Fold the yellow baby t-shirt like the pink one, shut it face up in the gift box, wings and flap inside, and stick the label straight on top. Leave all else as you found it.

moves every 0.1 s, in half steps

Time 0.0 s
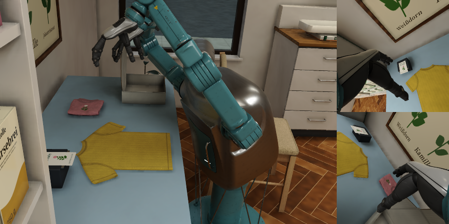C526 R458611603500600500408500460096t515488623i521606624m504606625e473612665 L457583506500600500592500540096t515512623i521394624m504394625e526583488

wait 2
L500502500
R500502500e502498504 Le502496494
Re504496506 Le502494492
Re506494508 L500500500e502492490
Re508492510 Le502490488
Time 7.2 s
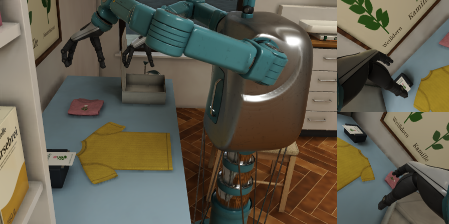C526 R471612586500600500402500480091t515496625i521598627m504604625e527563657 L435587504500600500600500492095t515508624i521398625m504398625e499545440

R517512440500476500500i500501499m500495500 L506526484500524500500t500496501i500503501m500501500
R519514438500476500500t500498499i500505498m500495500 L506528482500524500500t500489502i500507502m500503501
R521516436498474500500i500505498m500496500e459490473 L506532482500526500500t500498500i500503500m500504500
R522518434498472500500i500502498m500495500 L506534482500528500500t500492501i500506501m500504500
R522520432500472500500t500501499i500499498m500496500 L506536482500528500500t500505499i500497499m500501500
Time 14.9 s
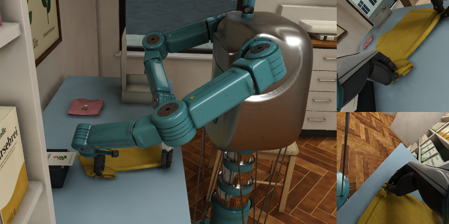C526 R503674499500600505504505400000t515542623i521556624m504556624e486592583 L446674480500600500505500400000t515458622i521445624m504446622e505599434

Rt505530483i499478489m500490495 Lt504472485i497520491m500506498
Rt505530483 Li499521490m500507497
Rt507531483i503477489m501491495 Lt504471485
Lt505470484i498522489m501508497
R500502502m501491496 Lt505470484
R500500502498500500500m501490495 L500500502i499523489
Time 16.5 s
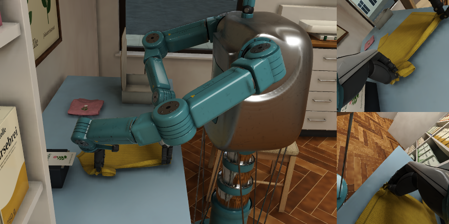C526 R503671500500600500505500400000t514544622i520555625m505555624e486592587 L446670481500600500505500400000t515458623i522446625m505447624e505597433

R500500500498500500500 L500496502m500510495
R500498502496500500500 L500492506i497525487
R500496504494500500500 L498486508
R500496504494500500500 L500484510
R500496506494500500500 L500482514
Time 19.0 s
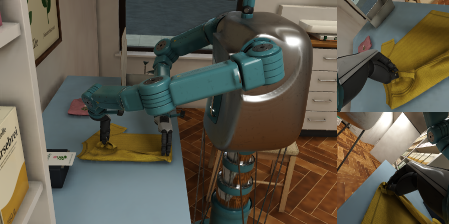C526 R502670510502589454505454412000t514544622i522553625m505554624e498606617 L444666519501598482505482402000t515458623i522446625m504447624e494592461

R500506508494500498500 L500518516496500500500
R500506506494500500500 L500516514496500500500
R500506504 L500514512496500502500
R500504502496500500500 L500510508m501510495
L500504502498500500500
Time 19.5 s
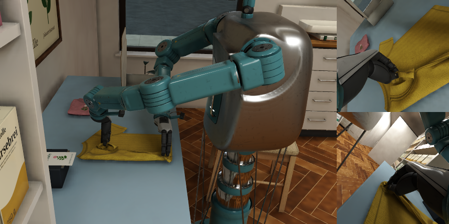C526 R502671511502586450504450414000t514544622i522553625m505554624e500607618 L444670522500598479505479402000t515458623i522446625m504447624e494594466

L498502500
hold
R500500502
hold
R500500500502500500500t506530483i498478489 Li497524488
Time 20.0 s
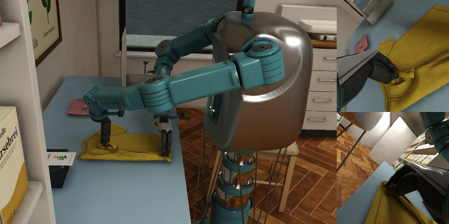C526 R502671511502586450504450414000t514544622i521553625m505554624e500607618 L444670522501598479505479402000t515458623i522446625m504447624e494594467

R500498498506500500500t504521490i498485493m499493497 L500500500502500500500t503477489i498517492m501506497
R500494500512500500500t502504498i499497498m499500499 L500502500504500500500t501494498i499505498m500499500
R500494500514500500500t502487502i501509501m499509501 L500504500506500500500t500510501i499491500m500490501
R500496502516500500500t503485502i502511501m500510501 L500502504506500500500t499513501i498488500m500488501
R500498504518500502500t503484502i501511501m501509501 L500502506508500500500t500515501i498488500m500488501
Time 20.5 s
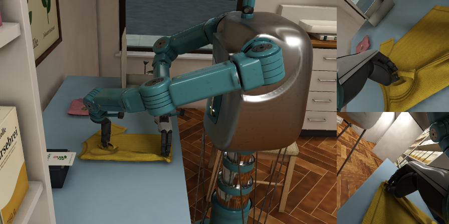C526 R502671512502592460504460408014t515533624i521562625m504562625e497604617 L444670523501599483505483402014t515467624i522438625m504438625e494595466

R500498506522500503500t501493501i500505500m500503501 L502502508508500500500t500507501i499494500m500496501
R498500508524500501500t500499500i500501500 L502502508508500500500t500501500i499499500
R500500510524500501500i500499500m500499500 L502502512510500502500i500502500m500502500
R500500514518500500500i500499500 L502502516510500500500
R500500518514500500500i500499500 L504502520508500500500
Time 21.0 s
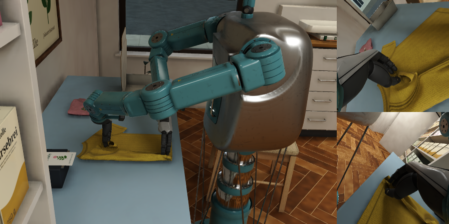C526 R502671516501598478505478403020t516530624i521564625m504564625e492597613 L444671526501600491505491401019t515470624i521436625m504436625e495597466

R497502522512500500500 L501500526506500500500
R497502522512500502500 L501500528506500500500
R499500524512500500500 L501502528508500500500
R499500528512500500500 L501502524508500500500
R497502530512500500500 L503500522508500502500
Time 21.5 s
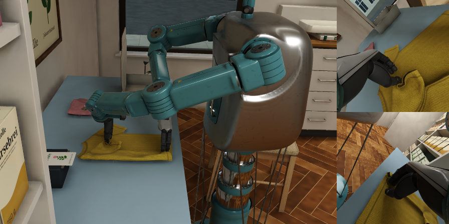C526 R501671523500599489505489401019t516530624i521564625m504564625e490591614 L445671533500600497505497400019t515470624i521437625m504436625e496599470

R497500528512500500500 L504498520506500502500
R497492530510502500500 L506492514504496500500
R495484532508502500500 L508484512502494500500
R493472532506502500500e498456518 L510472510500492500500e493478476
R491462532506502500500e498446518 L512462510500492500500e489468472
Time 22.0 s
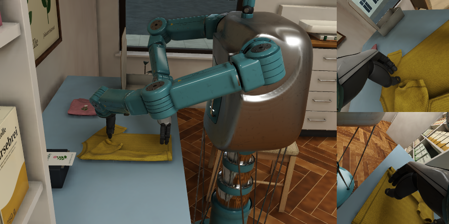C526 R500667531500600496503496400019t516530624i521564625m504564625e490584617 L447667537500600500509500400019t515470624i521437625m504436625e496598467

R489454536508504500500e500440520 L514454506500492500500
R489454534 L516454504500492500500
R494470520504502500500 L510470502
R498490506
hold
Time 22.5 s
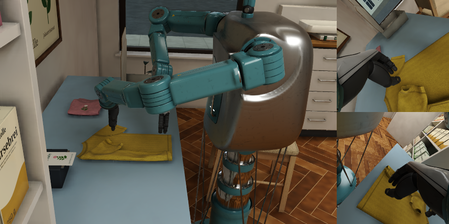C526 R499659537500600500501500400019t515530624i521564625m504564625e490573621 L449660538499600500514500401019t515470624i521437625m504436625e494591461

L500500502
Rm500501500 Li500499500
R498498512 L504498496
R495496530t500499500i500501500 L510496486500502500500t500501500m500499500
R495494544500502500500m500501500 L517494478
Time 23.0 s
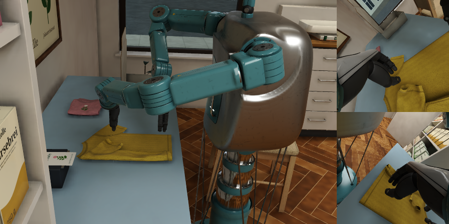C526 R498659541500600500501500400020t515529624i521564625m504565625e491571623 L451659536499600500513500401020t515471624i521436625m504436625e494591459

R491494550e523482543 L523494477500502500500i500499500
R487494554500502500500t500498500i500502500m500502500e527482545 L527494477500502498500t500501500m500499500
R483494554t500499500i500501500m500501500e525476539 L529494479500504498500m500499500
R479496554t500498500i500503500m500502500e521468530 L532494481t500502500i500499500m500498500
R475496551502502500500t500499500i500501500m500501500e518470520 L538496483500504500500t500501500m500499500
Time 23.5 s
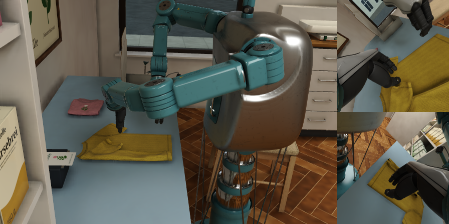C526 R494657555500600499500499400024t515527624i521567625m504567625e498565634 L458657530500600500511500401023t515472624i521435625m504434625e495589450

R471496543502504500500t500497500i500503500m500503500e516474518 L542496485500504500500t500502500i500498500m500498500
R467498535t500499500i500501500m500501500e517492522 L544498491500504500500m500499500
R459500527t500497500i500503500m500503500e519518524 L552500497t500502500i500498500m500498500
R450502519t500499500i500501500m500501500e521540529 L562502505500502498500m500499500
R434504514500498500500t500497500i500503500m500503500e514552516 L572504510500504498500i500498500m500499500
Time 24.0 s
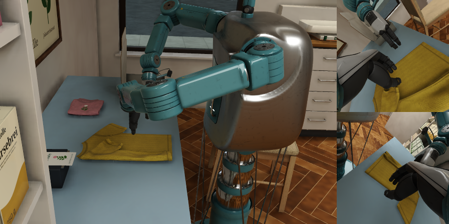C526 R483657562500600500498500400030t515525624i521569625m504569625e503566640 L472657529500600500508500400027t515474624i521432625m504432625e497587442

R420506512t500499500i499500500m500501500e504550504 L582506512i500499500m500499500
R410506508500496500500t500497500i500503500m500503500e488542484 L584506514500502500500t500502500i500499500m500498500
R410508504t500499500i500501500m500501500e479532471 L582508518500502500500m500499500
R418510502t500497500i500503500m500502500e477526467 L570510522500504500500i500499500m500499500
R430512502500498502500e477524467 L553512523
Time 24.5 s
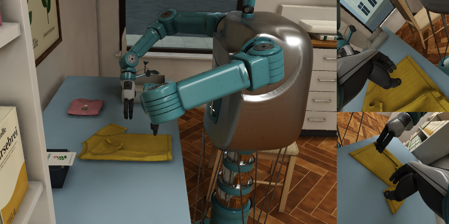C526 R461659564501600500501500400035t515522624i521572626m504572625e500577636 L492659534499600500505500400030t514476624i521431625m504430625e498588441

R442514503500496502500e481522470 L537516527
R448518501e481524468 L529518535
R452522501e481524466 L523522543
R456524501500498500500 L521526546
R462524501 L517526546
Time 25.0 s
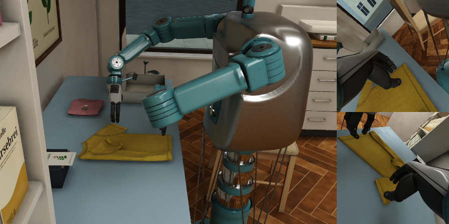C526 R448664565501600500503500400037t515521624i521573626m504573625e495583627 L500665544500600500505500400031t514476624i521430625m504430625e497596449

R470526499500498502500 L513526542
R480524500 L509524530
R488522500500498500500 L506522520
R492518500 L504520512498500500500
R496518500 L500518506496500500500
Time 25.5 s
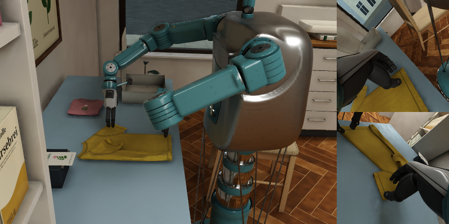C526 R444670565500600499505499400037t515521624i521573626m504573625e493589621 L501671550500600499505499400031t514476624i521430625m504430625e498602457

R498518500 L500516504496500500500
R500514500 L500514504496500500500
R500512502 L502510502
R500508500 L502508500498500500500
R500506500 L500506500498500500500
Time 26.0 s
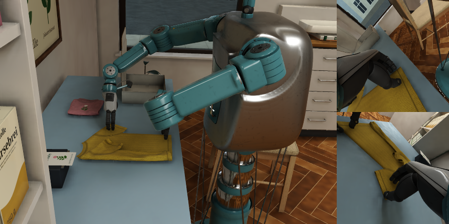C526 R444673565500600499505499400037t515521624i521573626m504573625e493592620 L502674551500600496505496400030t514476624i521431625m504430625e498603460

R500504500 L498504500
R500504500 L498506500498500500500t501500500
Lm500499500
Lt501500501i500498501
Rm500501500 L500506498498500500500
hold
Li500497501
Rt500500501
Li500496501
R500504498 L498508494
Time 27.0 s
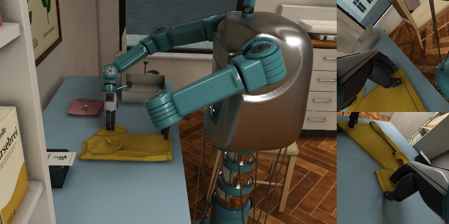C526 R444674565500600500505500400037t515521625i521573625m504573625e493592619 L502674551500600495505495400030t515476625i521432625m504430625e498603460

R500504496t500503500i500497500m500497500 L498508492t500498499i500500501m500503500
R500504494t501509498i500495499 L500508490t500494499i500502500m500501500
R500504492500500500500t502521495i500488497m500494498 L500508490t501488497i500507498m500503499
R502504490t503533489i499480494m500490497 L500510488t502478494i500515496m500506498
R502502490t503533486i499478493m500488496 L500508486t504469487i499522492m500510496
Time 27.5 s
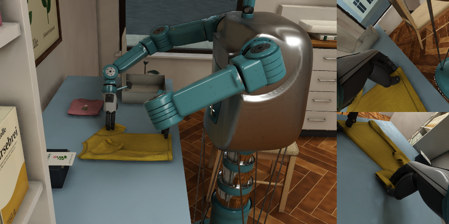C526 R444674563500600500505500400010t517539621i521561623m504567624e493592619 L502674550500600496505496400015t516465622i521437624m504433624e498603459

R500502490t503523489i499483494m500490497 L500506488t504471486i499521492m500511496
R500500492t502518491i500484494m500493498 L500502492m500509497
R500500492t503519491i500482493m500494499 L500502492i499517494
R500500494i500481493m501494499 L500502490t503479489i499518493m501505499
R500500494t503521490i499480492m501494499 L500504490t503478489i499519492
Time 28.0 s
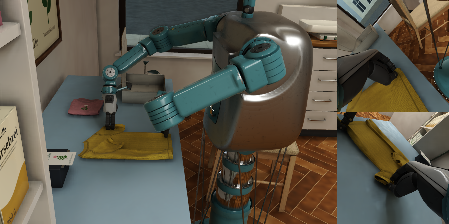C526 R444674561500600500505500400000t517545619i521560624m504558622e492592618 L502674547500600495505495400000t515455619i520442623m504443621e499603457

R500500494t503522489i499479491m501493498 Lt504477488i500520491m500506498
Rt503523488i500478490m500493497 L498504494t504476488i501521491m500506498
Ri502477490m500492497
R498502498 Li503522491m501507498
Rt504523487 Lt506475487
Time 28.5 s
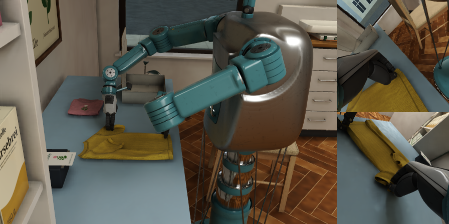C526 R444674560500600500505500400000t517545620i519560624m504556623e492592617 L502674547500600495505495400000t514455620i517441624m504443623e499602456

Rt503524487i501476490 Lt506475486i503523490m500508497
R502500500m500493497 Lt504474486i499523490m500508497
R502498500 L502504496500500500500
R500496500t502526486i498476489m500493497 L502502494502500500500i498523490
R500492498 L502498494504500500500t504473485m500508496
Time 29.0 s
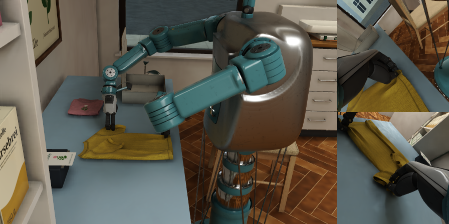C526 R444673560500600500505500400000t519545621i522559625m504552622e492592617 L502674546500600496505496400000t516454621i523444625m504445623e499602456

R500486496i497475489 L500492494504500500500m500509496
R498482496t501527485e496482502 L500488496506500500500i499524488
R500484496m501495498 L500486496t506472484
R500490498i497474488m501494498
hold
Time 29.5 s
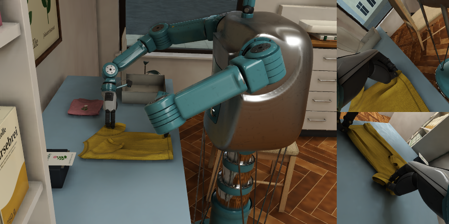C526 R444670559500600500505500400000t519545621i522559626m504551622e492589618 L502672545500600499505499400000t514454621i521443625m503445623e499602453

Rt501528484
Ri498473487m500494497
hold
Rt502529484
Rm501494497
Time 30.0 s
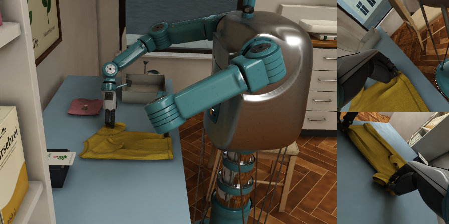C526 R444670559500600500505500400000t519545622i522559626m504551622e492589618 L502672545500600499505499400000t515453621i521443625m503445623e499602453

hold
Rm501493497
Rt501529483
hold
Ri497472487
hold
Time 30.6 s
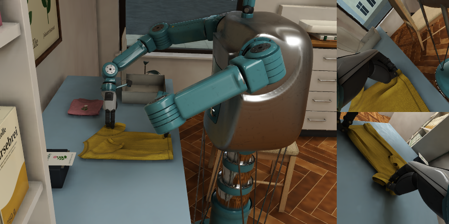C526 R444670559500600500505500400000t519545622i522559626m504551623e492589618 L502672545500600499505499400000t515453621i521443625m503445623e499602453

Li498525488
Rt501530483m500492496
hold
Lm501510496
Ri497472486
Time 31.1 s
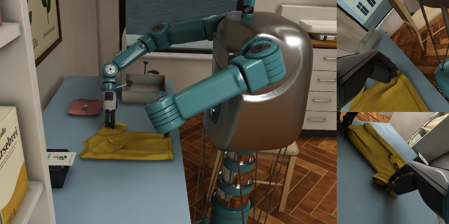C526 R444670559500600500505500400000t519545622i523559626m504549622e492589618 L502672545500600499505499400000t514452621i523445625m503444624e499602453

Rt501531482 Lm502511495
Ri497471486 Lt506474485i497523488
hold
Li497523488
hold
Lm500513493
hold
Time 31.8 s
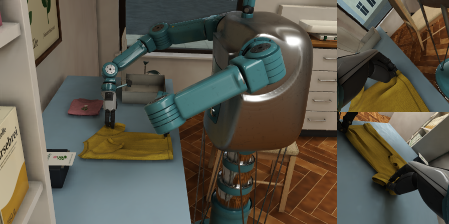C526 R444670559500600500505500400000t519545622i521559626m503549622e492589618 L502672545500600499505499400000t513450620i521445625m505443626e499602453

hold
hold
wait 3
R500494496 L500498498502500500500
R500488494 L500496498506500500500
R500484492 L500494496506500500500
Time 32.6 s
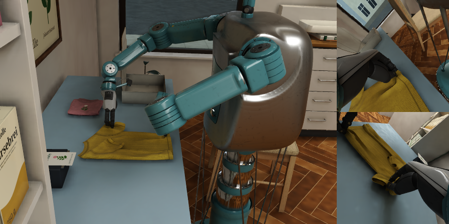C526 R444668558500600500505500400000t519545622i521559626m503549622e491588618 L502671545500600502505502400000t512450620i521446625m503443626e500602452

R502484490 L500494494506500500500
R500484486 L500494494506500500500
R500482484 L500496494508500500500
R502482480 L500496494508500500500
R503484476 L500496492510500500500
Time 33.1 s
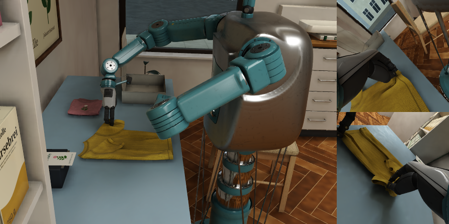C526 R444664554500600500505500400000t519545622i521559626m503549622e490586618 L502670544500600508505508400000t512450620i521446625m503443626e501602447

R501484470502500500500 L500494490512500500500
R501484466504500500500 L500496488512500500500
R503484460506500500500e485478472 L502496488514500502500
R503484456506500500500e483476466 L502498488514500502500
R503488452506500500500 L500498486516500500500
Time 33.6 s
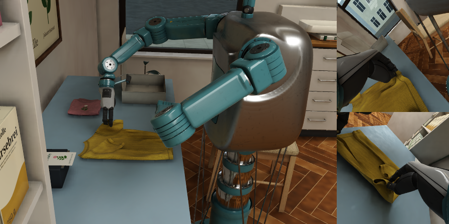C526 R445660544500600504505504400000t519545622i521559626m504549622e487581612 L502669541498598520504520402000t513451620i521446625m503443626e505604440

R503494450508500500500 L500498486516500500500
R503498450508500500500 L500500486516500500500
R503502452506500502500 L502502484514500500500
R503506454506500502500 L500504484514500500500
R501510456506500500500 L500504484516500500500
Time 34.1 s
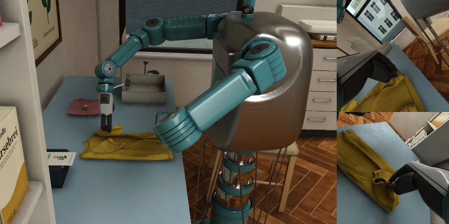C526 R445660532499599511505511401000t519545622i521559626m504549622e484580600 L502669538498594534504534406000t512451620i521446625m503443626e508604434

R503512458506500500500 L500504484516500500500
R503512464506500500500 L500504484514500500500i498523488
R503512470506500502500e497500460 L500504488510500500500
R503512474506500502500e499500462 L500504488508500500500
R501514476506500500500e501504462 L500506490508500500500
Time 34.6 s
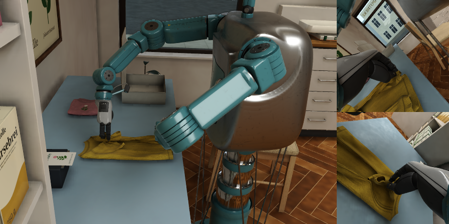C526 R446663524499599516505516401000t519545622i521559626m504549622e484581589 L502670534498590543504544410000t512451620i521447625m503443626e509601430

R500516480504500500500 L500506490508500500500
R500516484504500500500 L500508492508500502500
R500514486504500500500 L500506492506500502500
R502514488504500500500 L502506494506500500500
R500512492 L502504494
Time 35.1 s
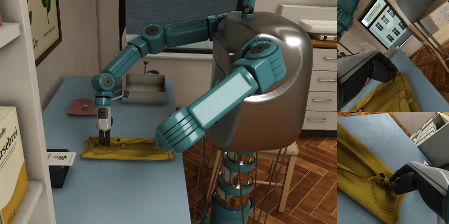C526 R446667520499598520505520402000t519545622i521559626m504549622e484584582 L502671533497587549504549413000t512451621i521446625m503443626e509601429

R500506494502500500500 L500502498502500500500
R500502498
hold
hold
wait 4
R500500500498500500500t501527485i498473488m501496498 L500500504494500500500t507477487i498521489m501512494
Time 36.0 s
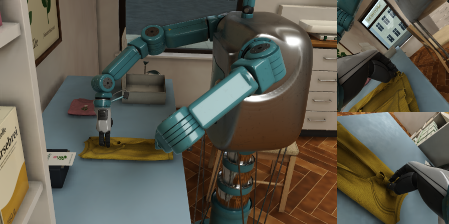C526 R446668519499598520505520402000t519545622i521559626m504549622e485584581 L502671532497587549504550413000t512451621i521446625m503443625e509601429

R500500500496500500500t499514494i499483493m501501500 L500498508490500500500t505491496i499511495m501507497
R500502498496500500500t497493501i500499498m501511503 L500496508486500498500t503512502i499496499m501497499
R500502498496500500500t496485502i500505499m500515503 L500496504484500498500t503519504i500491500m501494500
R500502496494500500500t495482502i499505499m500515502 L500498502480500500500t503522504i499489500m501493499
R502502494492500500500m500508501 L502500498476500499500m500495500
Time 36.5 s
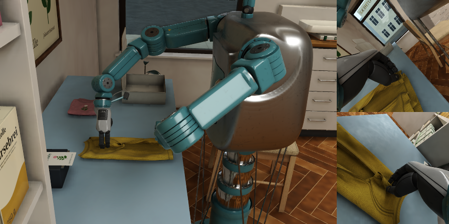C526 R446668519499599517505517401013t516534624i522562625m504562625e485585582 L502671533498593538504538407013t515466624i521439625m504438625e509602430

R504502490490500500500t499495500m500502500 L502500496472500499500t500505501i500497501m500498500
R504502486490500500500t500501500m500499500 L500500492472500497500t500501500
R502502484490500500500 L498500490478500497500i500501500
R502502480492500500500i500499500 L498498488484500500500m500501500
R505502474494500500500 L502500486488500500500t500499500i500501500
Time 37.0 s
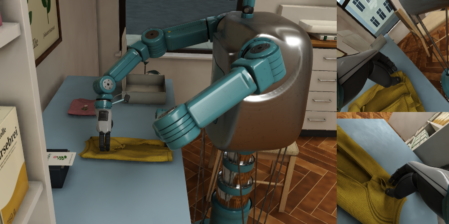C526 R447669515499600508505508400019t515530624i521564625m504564625e485588583 L502671530499599517505517402020t515471624i521436625m504436625e507600432

R507500470494500500500 L502500484488500500500
R505500472492500500500 L500500482488500500500t500494499i500504499m500501499
R505500476492500500500 L500500482488500500500t501490498i500507498m500503499
R504502480492500500500 L500500482488500498500
R502498486494502500500t500499500i500501500 L500498480488498498500t500495499i500503499
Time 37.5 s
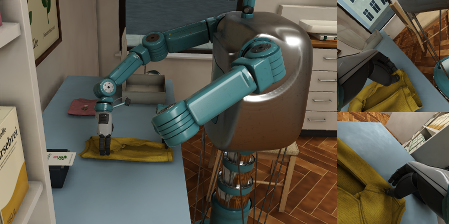C526 R448669508500600502505502400019t515530624i521563625m504564625e486591580 L503671525499600507505507400008t516463623i521442624m504439624e506597432

R504494494496506500500 L501492476492494500500t500501500i500499500m500500501
R504484498498512500500i500502500m500501500 L499482472496490500500t499506501i500495501m500497501
R504472500500516500500t500499500i500501500e487462522 L497468470496488500500t499509502i500494502m500496501
R504460502500516500500t500499500i500501500m500502500e485448522 L495456468496488500500i500494501
R506454506500516500500i500501500m500501500e487442524 L493448464496488500500t500505501m500498500
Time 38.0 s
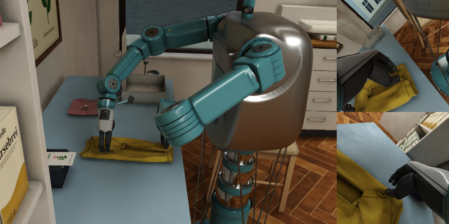C526 R449663507499600500494500400021t515529624i521565625m504565625e484584584 L502665518499600501513501401018t515469624i521436625m504436625e508594425

R506452508500514498500e491444524 L493446464498488498500t500503500i500498500m500499500
R504468506500508498500e496462514 L495464478498492498500m500499500
L498486492
hold
R500500500500500500500
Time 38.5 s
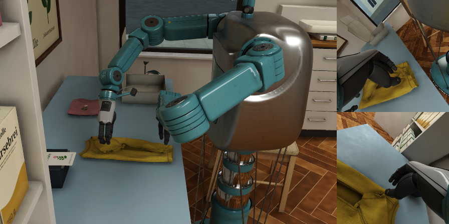C526 R450657508500600500488500401022t515528624i521566625m504566625e483576587 L501657513500600500519500402023t515472624i521434625m504434625e510588420

hold
hold
R498498514498506500500t500498500i500501500m500501500 L488498486500496500500t500501500i500499500m500499500
R493494528498514498500t500497500i500502500m500502500 L477494471500490500500t500502500i500498500m500497500
R491492538500518498500i500502500 L469492463502486498500m500498500
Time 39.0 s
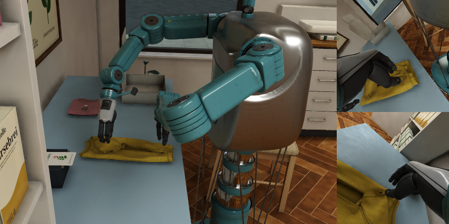C526 R449656511500600499483499401024t515527624i521567625m504566625e483575590 L499656510500600500522500402024t515473624i521433625m504433625e512587418

R491490540500520498500i500502500m500502500e499482536 L467492461502484498500t500503500i500497500m500498500
R489492542500522498500t501498500i500503500m500503500e501480538 L463492459500482498500m500498500
R487492544498522496500i500502500e501472530 L459490459500480498500t501503500i500497500m500498500
R487492544498524496500t500496500i500503500m500503500e503462524 L453490461500480498500t501503500i500497500m500497500
R485492544500526496500t500498500e503468522 L451492465502480496500
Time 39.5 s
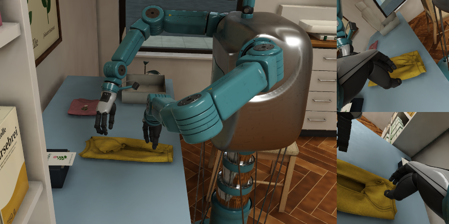C526 R447654522503600498463499407031t515524624i521570625m504570625e483567598 L488654500502600501538500407032t515477624i521429625m504430625e517583412

R485494540500528496500t500496500i500504500m500504500e504472518 L447494473502478496500t500504500i500497500m500496500
R483498538500530496500e504472512 L442498481502476496500
R481500532498528498500e502472500 L438500489502474498500t500502500i500498500
R481502528498528498500e502474496 L434500496502472498500
R479502524496528496500t500499500e500482492 L430502502502472498500
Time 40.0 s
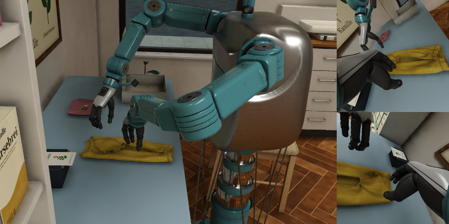C526 R442653531504600496441500419039t515520624i521574625m504574625e484560600 L473653496505600504557500418039t515480624i521426625m504426625e515582413

R477506523496530496500e500496500 L426504506502472498500
R475508521498530496500e502514516 L424504510502470498500
R476510519498530496500e501532526 L424506512502470498500
R474510515496530498500e501542528 L428506514504470498500
R474512513496530498500e503546528 L432508514504472498500
